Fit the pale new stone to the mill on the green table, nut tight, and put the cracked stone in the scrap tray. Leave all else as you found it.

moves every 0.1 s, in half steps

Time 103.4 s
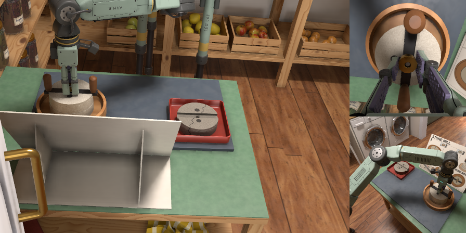C539 R441690510501600500516500401031e517636558

R500500500500524500500
R500500500500568500500
R500500500500598500500
R500500500500606500500
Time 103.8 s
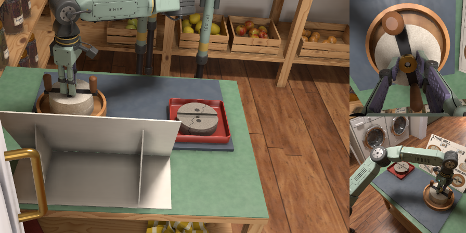C539 R441690509500600500472500404030e517638557

R500500500500606500500
R500500500500606500500
R500500500500608500500
R500500500502610501500
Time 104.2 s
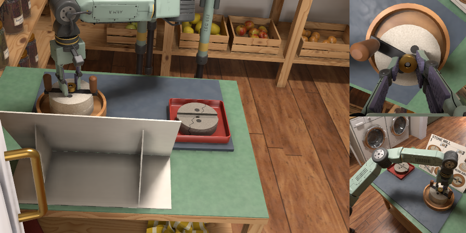C539 R441690509500600499411500454030e518642555

R500500500502608501500
R500500500500608500500
R500500500500606500500
R500500500500608500500
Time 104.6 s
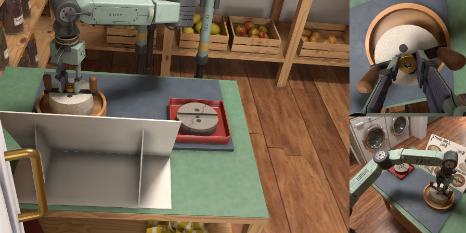C539 R440690509500600500403500525030e518645554

R500500500500606500500
R500500500500606500500
R500500500500606500500
R500500500500606500500
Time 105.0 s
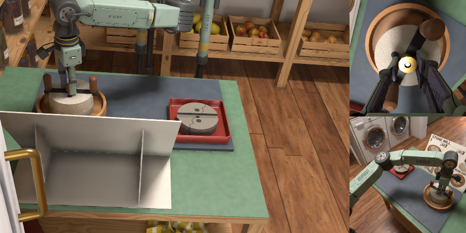C539 R440690509500600500460500592030e518648553

R500500500500608500500
R500500500500606500500
R500500500500606500500
R502500501500606500500
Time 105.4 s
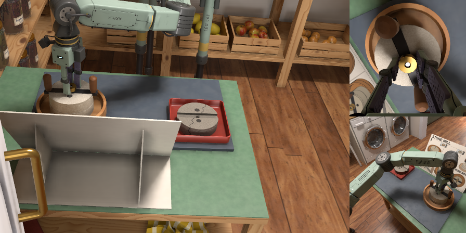C539 R440690510500600500540500592030e517650552

R502500501500610500500
R500500500500606500500
R500500500500608500500e501492503
R500500500500608500500
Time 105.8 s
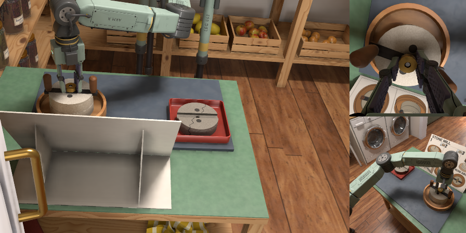C539 R440690510500600500595500532030e517651552

R503500499500606500500
R501500498500604500500
R500500500500608500500
R500500500500606500500
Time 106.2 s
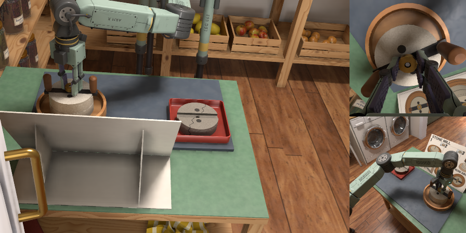C539 R441690510500600500588500453030e517652552

R500500500500582500500
R500500500500542500500
hold
hold
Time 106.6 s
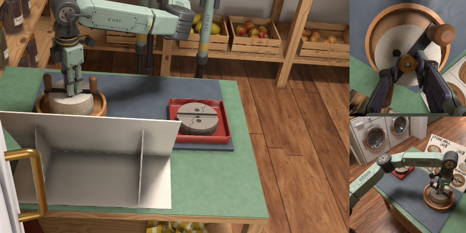C539 R441690510500600500565500424030e517653551

R500500500500500500514
R500500500500500500511
hold
hold
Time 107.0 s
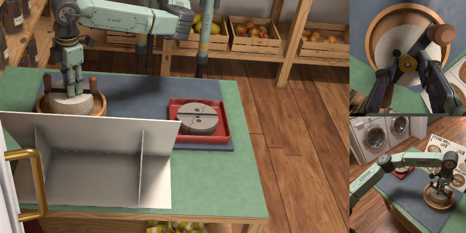C539 R441690510500600500565500424042e517653551

R500500500500492500500
R500500500500456500500
R500500500500418500500
R500500500500400500500
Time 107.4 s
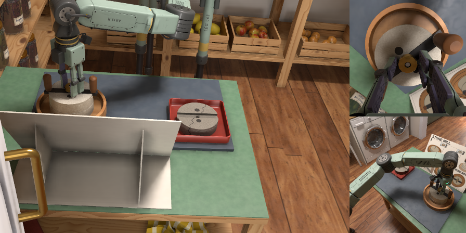C539 R441690510500600500586500448041e517652551

R500500500500396500500
R500500500500398500500
R500500500500398500500
R500500500500398500500
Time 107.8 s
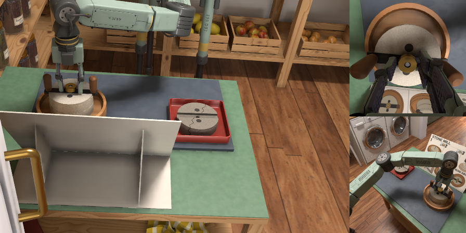C539 R441690510500600500597500525041e517650552

R500500500500398500500
R498500499500396500500
R498500499500396500500
R498500499500396500500
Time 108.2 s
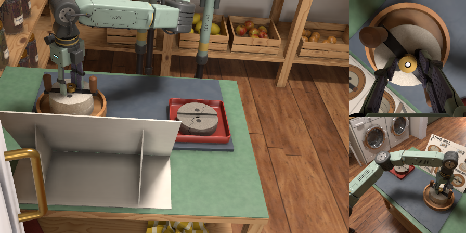C539 R440690510500600500551500586041e517648553

R500498500500396500500
R500500500500398500500
R500500500500396500500
R500500500500398500500
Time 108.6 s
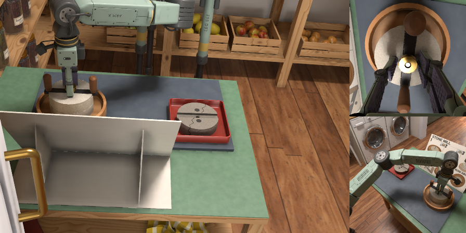C539 R440690509500600500474499596041e517645554

R501500498500398500500
R500500500500398500500
R500500500500396500500
R502500501500396500500
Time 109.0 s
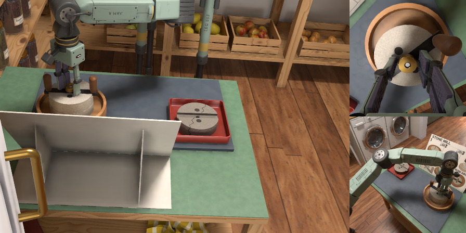C539 R440690509500600500413500550041e517642555

R503500499500396500500
R501498498500398500500
R500500500500396500500e501504498
R500500500500396500500
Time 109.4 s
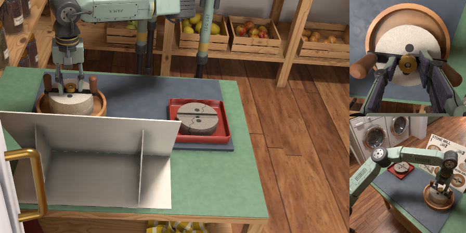C539 R441690509500600500404500473041e518640556

R500500500500398500500
R500498500500396500500e499504497
R502500501500406500500
R503502499500440500500
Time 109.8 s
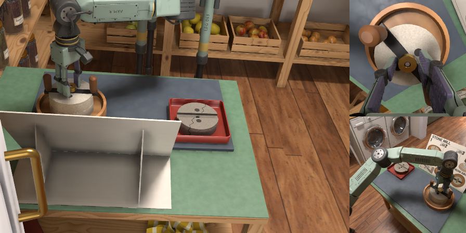C539 R441690509500600500449500414041e518640556

hold
hold
R498500499500500500500
hold
